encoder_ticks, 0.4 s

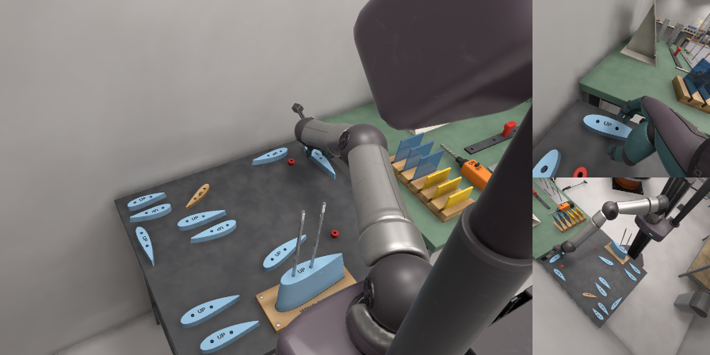R joints 28 93 22 33 102 -42 -60, 739 -349 61, 34 -1 -94, -3 -100 0, 49, tips 15 14 124, 23 79 126, 6 79 126, -10 40 66, -22 39 59. Torso joints 782. Base. Camera -131 371 1041, 60 -37 -71, -48 -88 4
2364,3102,2296,2423,3208,1568,1363,49,15,14,124,23,79,126,6,79,126,-10,40,66,-22,39,59,782,0,0,2048

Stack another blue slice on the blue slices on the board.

2364,3100,2295,2424,3209,1567,1362,49,15,14,124,23,79,126,6,79,126,-10,40,66,-21,39,58,778,0,0,2048
